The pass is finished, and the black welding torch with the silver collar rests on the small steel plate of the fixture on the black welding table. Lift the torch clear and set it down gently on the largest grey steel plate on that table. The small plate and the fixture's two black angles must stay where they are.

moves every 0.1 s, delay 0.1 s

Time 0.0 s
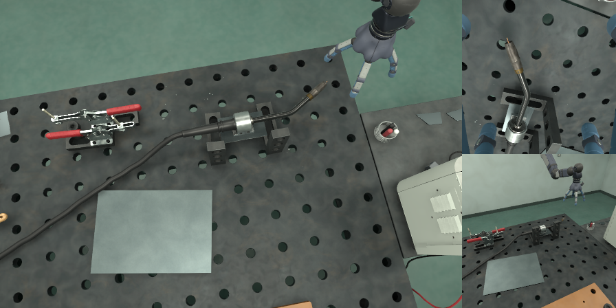C574 R586708369502600497472497404150t500414647i586500647m500586647r414500647e562668430

hold
R498500500498501499500t500504500i496500500m500496500r504500500
R494500500494503498500t500507500i493500500m500493500r507500500
R489501500491505498500t500510500i490500500m500490500r510500500
R484502499488508497500t500510500i490500500m500490500r510500500
R480502499487510497500t500509500i490500500m500490500r510500500
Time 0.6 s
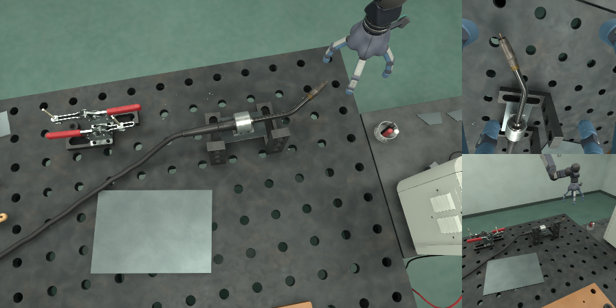C574 R582708369505598483464486408134t500425647i575500647m500575647r425500647e557674436

R477502499488511497500t500507500i489500500m500489500r511500500
R476502498488512496500t500505500i489500500m500489500r511500500
R475502498489513496500t500505500i489500500m500489500r511500500
R474502499490514496500t500506500i489500500m500489500r511500500
R474502497491514496500t500507500i489500500m500489500r511500500
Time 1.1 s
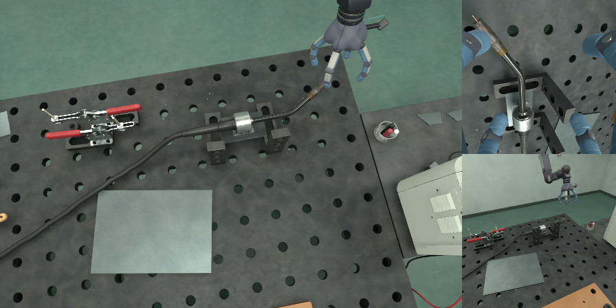C574 R569709367505592462442471423108t500435647i559500647m500559647r441500647e548682448

R473503498491514495500t500508500i490500500m500490500r510500500
R472502497491514495500t500509500i496500500m500496500r504500500
R471502498492514495500t500509500i496500500m500496500r504500500
R471502497493514494500t500509500
R471503498493514493500t500502500i490500499m500490499r510500499
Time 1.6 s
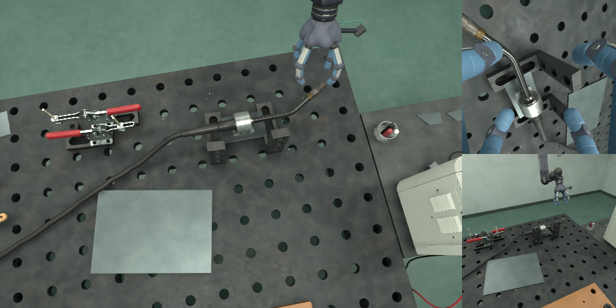C574 R553710365502585447421469447086t500448647i550500647m500550647r450500647e541687456

R471502497493514493500t500513497i476500494m500476494r524500494
R470502497494514493500t500502500i501500500m500501500r499500500
R470502497494514492500
R470501498494514491500e490503507
R470501498494514491500t500498500e488501505
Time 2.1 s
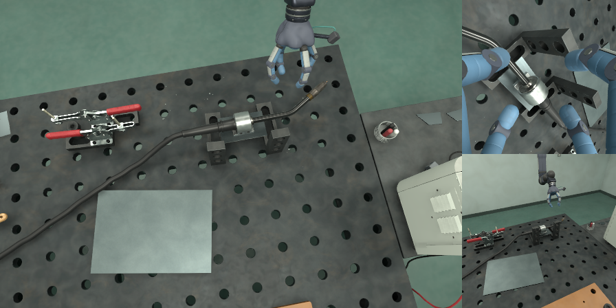C574 R537711363499578437406477473079t500452647i547500647m500547647r453500647e536688462

R469502497494514490500i502500500m500502500r498500500e490501504
R471503497495513490500
R470501497495513490500
R471501497495512489500
R471502497495512489500
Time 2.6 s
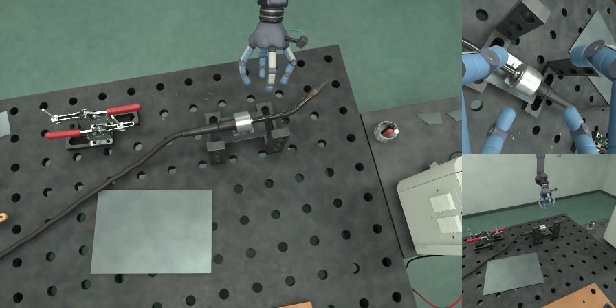C574 R521712361498572431400496499082t500451647i549500647m500549647r451500647e531689463

R470502497496512488500
R471503497496511487500
R471502497496511488500
R472502497497511487500
R471501497497510486500
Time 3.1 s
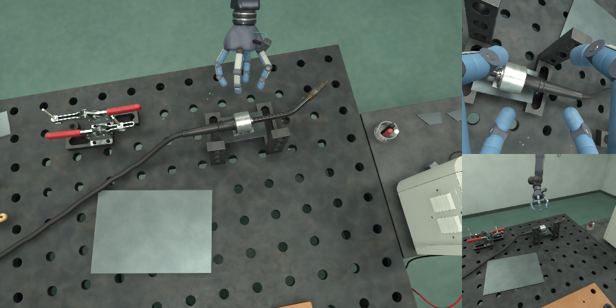C574 R505713358499568426404520520082t500451647i549500647m500549647r451500647e524687461

R471501497497509486500
R473502498498509486500
R474502497499509485500
R475502497499508485500
R479501497499506487500
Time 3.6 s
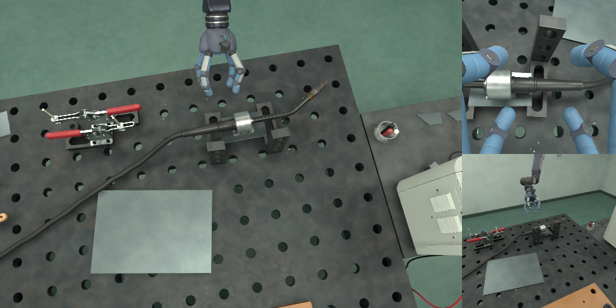C574 R490714356505565424418546534082t500451647i549500647m500549647r451500647e514683457

R485501498500504490500
R491500499501503494500
R496500500
R499500500500500500500
hold
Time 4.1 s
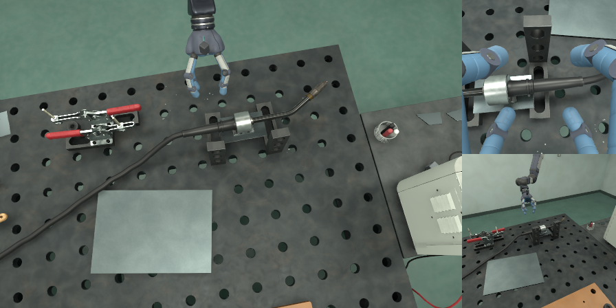C574 R486714356508564424425554538082t500451647i549500647m500549647r451500647e509681455

R500500500
R500503500
R500509500e500508500
R500516500e500517500
R500523501e500522500
R500527500e501522501
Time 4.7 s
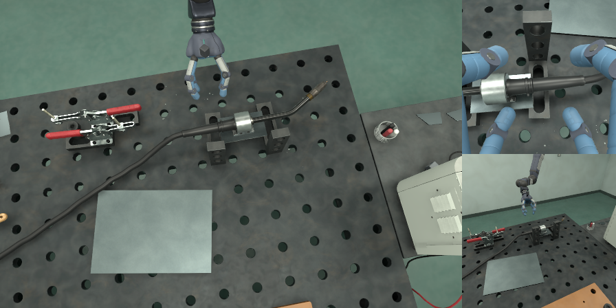C574 R486720356508564424425554538082t500451647i549500647m500549647r451500647e509687456

R501524500e501521501
R501520500e500520500
R500519500e500520500
R500520500e500520500
R500519500e499520500
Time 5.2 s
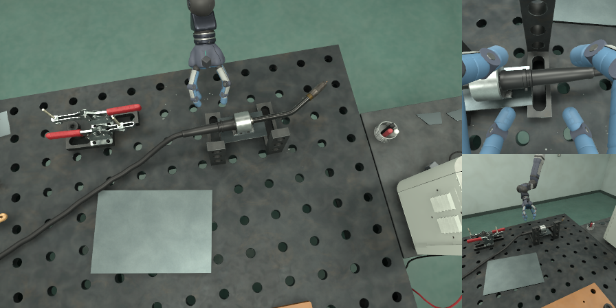C574 R486732356508564424425554538082t500451647i549500647m500549647r451500647e510698456

R500514500e498519499
Re498511499
hold
hold
hold
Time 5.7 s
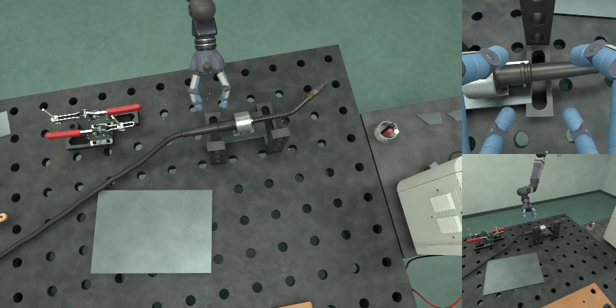C574 R486737356508564424425554538082t500451647i549500647m500549647r451500647e509703455

hold
R501510496500499500500
R503521492500498500500
R505527488500497500500
R505529486500496500500
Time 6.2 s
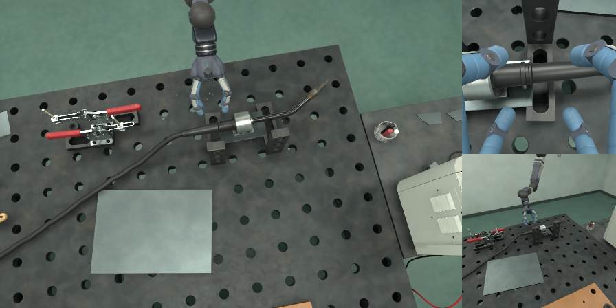C574 R487744353510564424424554536082t500451647i549500647m500549647r451500647e510703454

R504527485500497500500
R504523486
R504519487
R503515488500500500500
R502510490
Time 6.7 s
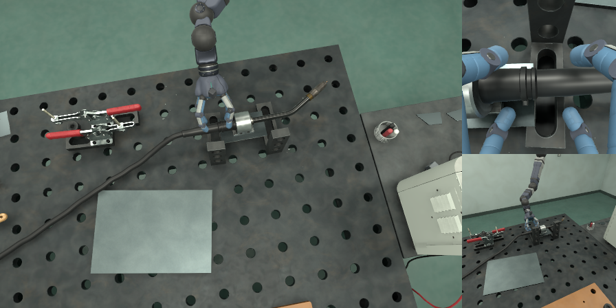C574 R489756345513564424423555533082t500451647i549500647m500549647r451500647e508699447

R501507492t500502500i498500500m500498500r502500500
R502505495t500503499i496500499m500496499r504500499
R502503497t500511498i484500497m500484497r514499497
R502502498t500521494i470500491m500470491r529498491
R502501498t500525493i466500488m500466488r534498488
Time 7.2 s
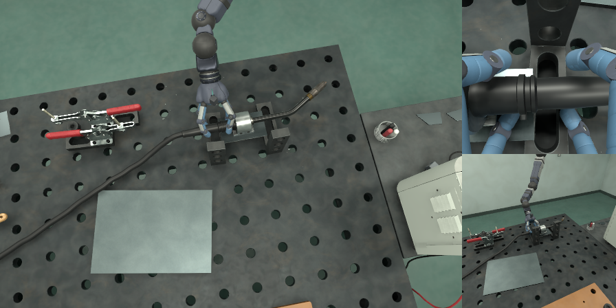C574 R490759343513564424423554533056t500462644i535500644m500535644r465501644e508697444

R502501498t500525492i468500487m500468487r532499487
R501501498t500494504i507502505m501508505r495497504
R501500498t500496503i506504505m505503504r499493503
R502501498t500498501i503505502m506499501r502491500
Rt500498502i507501503m501507503r494497503
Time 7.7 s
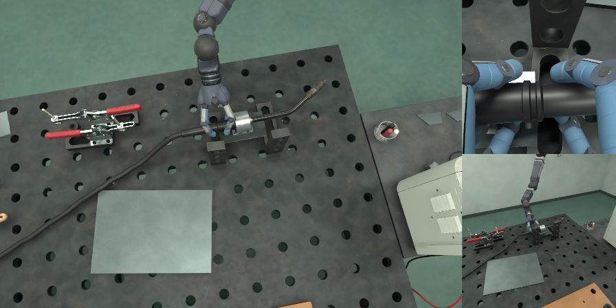C574 R491760342512564424423554533041t500468645i528501645m501526644r472501644e508696443

R503501498i503499502m499505503r495499503
R503502497t500501502i504499502r495499502
R504503498t500505499i493499498m499493498r506499498
R504504499t500516494i477500490m500476490r522499491
R504504499t500519491i471500486m500471486r526499487
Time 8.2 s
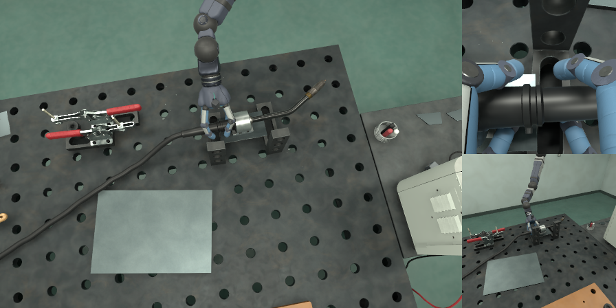C574 R492760341513564425423554533033t500473645i524500644m500523644r477502644e508695442

R503502497t500523488i468500481m500468481r531498481
R502501498t500521487i472500481m500470479r531497478
R502500499t500512493i480500486m500478484r523497485
R502500498t500512495i478502486m499476484r524498486
R502499497m499477484
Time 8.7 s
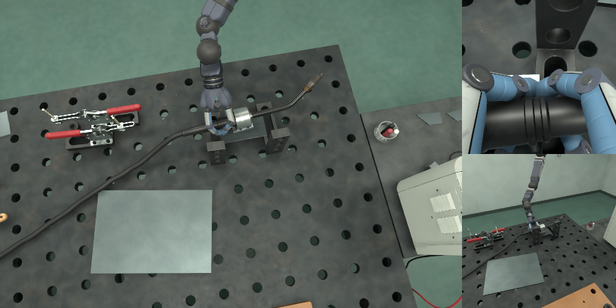C574 R493762340513564424423554533002t500489638i506498636m501507637r492502638e508694440

R502500497t500514493i477502484m499476482r525499483
Rt500516491i475502482m499474480r527499480
Rt500517490i475502481m499473479r528499479
hold
Rt500517489i474502479m499472477
R500498499t500518489m499471477r529498478
R500494499m499471476
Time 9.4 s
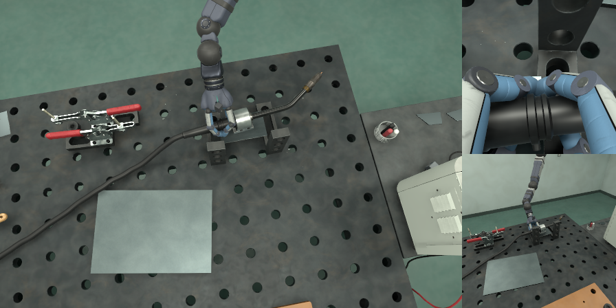C574 R493762339513564424423554533001t500489640i505498639m501507640r492502640e508694440

R500487499500501499500i473502479
R500479498500501498500i473502478
R500473499499500497500t500518488i473502478
R501466500498501495500t500519487i472503477m497470476r528491479
R500457501498504494500r527490480
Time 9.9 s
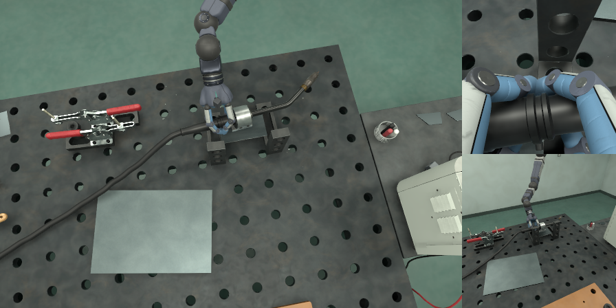C574 R493752339515562423425558532001t500489641i505497639m504507640r494508639e509697444

R501452500498507494500t500520487i472504476r527489480
R502450500498509494500i471504475m496469474
R504449499497510493500r528489479
R506449496497511494500t500520486i471505474m496469473r528488478
R514453490498512496500r527487479
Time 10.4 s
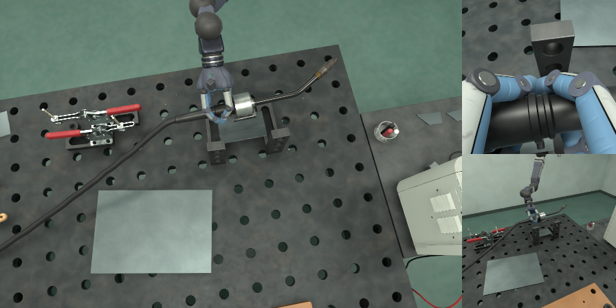C574 R493727338510556418436567539001t500489642i505497640m504506641r494507640e510699446

R523460485500512497500t500521485i472503476m496469474r529493475
R527471481501511498500
R525480480501509499500
R523487483500507499500r529493476
R520492486500506500500
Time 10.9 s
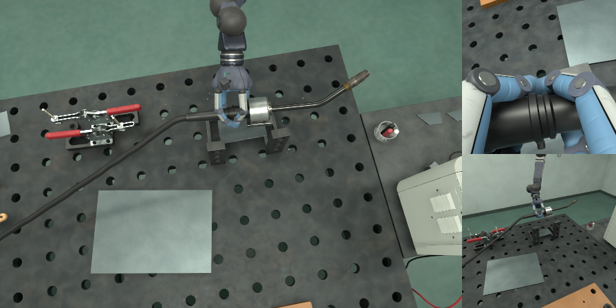C574 R504715329501556417444569546001t500489642i505497640m505507641r495508640e519698441

R512494493
R507493498
hold
hold
hold
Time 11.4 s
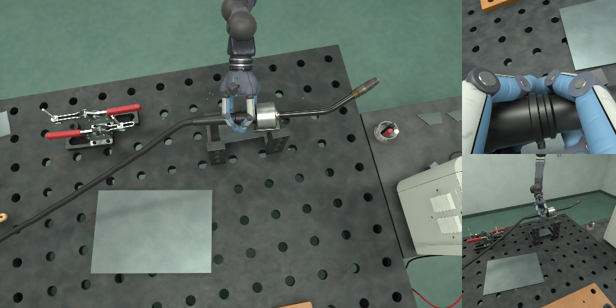C574 R506715327499556417445569547001t500489642i505497640m505507641r495508640e521699440

hold
hold
hold
hold
hold
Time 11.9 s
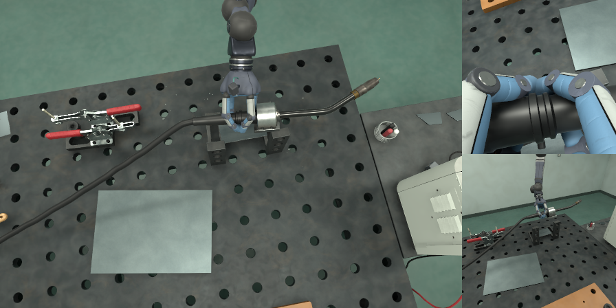C574 R506715327499556417445569547001t500489642i505497640m505507641r495508640e521699440

hold
hold
hold
hold
hold
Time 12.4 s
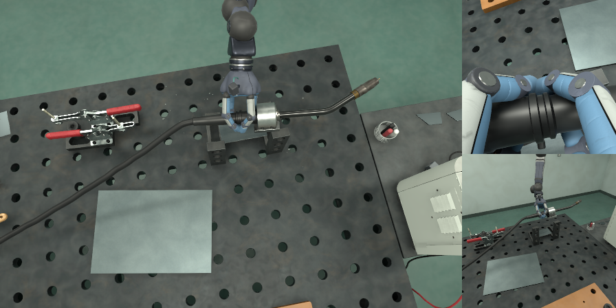C574 R506715327499556417445569547001t500489642i505497640m505507641r495508640e521699440

hold
hold
hold
hold
B501497500
